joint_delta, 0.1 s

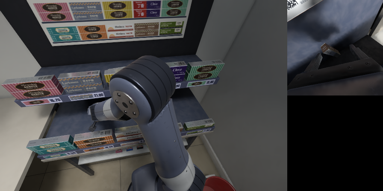R joints -44 31 102 -61 17 107, 474 323 127, 61 23 -76, 3 95 31, 94. Torso joints 433. Base. Head -10 46. Camera 20 141 693, 69 -12 -72, -17 -99 0

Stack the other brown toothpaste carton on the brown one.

R519532497262498630500 B500500500
